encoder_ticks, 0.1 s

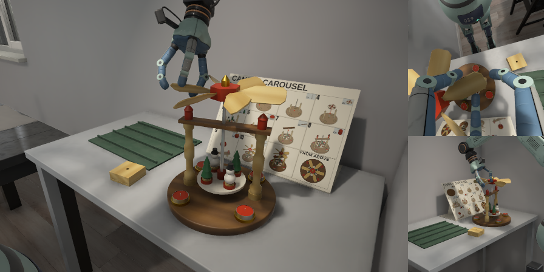R joints -2 32 78 -4 95 -39, 430 -2 273, -54 -9 -84, 61 65 -46, 56, tips 0 -36 146, 31 18 146, -32 18 146. Torso joints 279. Base. Camera -17 -358 399, 77 50 -40, 55 -84 1
2025,2409,2940,2001,3131,1601,56,0,-36,146,31,18,146,-32,18,146,279,0,0,2048

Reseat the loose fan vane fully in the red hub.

2020,2387,2932,2005,3128,1604,57,0,-37,146,31,18,146,-32,17,146,279,0,0,2048
